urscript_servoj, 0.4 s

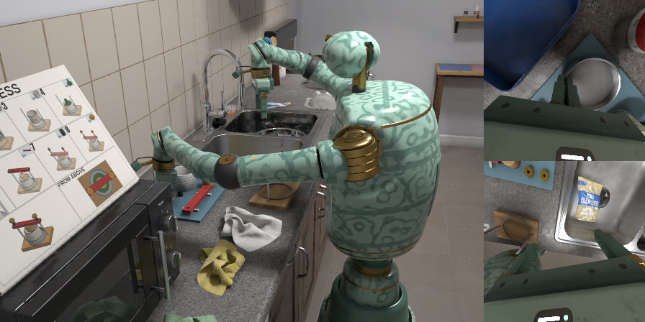R joints 115 56 -79 113 162 -138 94, 412 -256 237, 0 1 -100, 36 -93 -1, 110. L joints 86 8 -71 48 96 -110 98, 658 128 38, 16 8 -98, 45 -89 0, 4. Torso joints 318. Base. Camera 59 1314 726, 24 -89 -39, -97 -25 -4
servoj([1.9984, 0.9697, -1.3821, 1.9785, 2.8293, -2.4140, 1.6340]) # right
rq_move(0) # right
servoj([1.5018, 0.1469, -1.2320, 0.8358, 1.6681, -1.9168, 1.7162]) # left
rq_move(246) # left
set_torso([0.318])
set_base([0.000, 0.000, 0.0000])

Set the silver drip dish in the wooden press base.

servoj([1.5331, 0.2033, -1.1997, 0.9647, 1.7506, -2.0171, 1.6606]) # left
rq_move(255) # left
set_base([0.000, 0.000, -0.0001])
